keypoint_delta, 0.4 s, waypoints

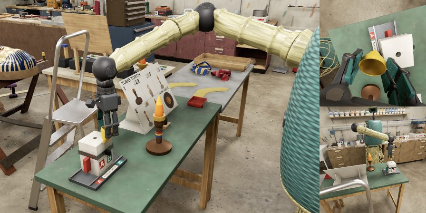R -188 512 925, -1 100 -2, -55 1 83, 53. Camera 733, 0 41 91, 100 -1 0

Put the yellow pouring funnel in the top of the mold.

R412487506567487567566488540
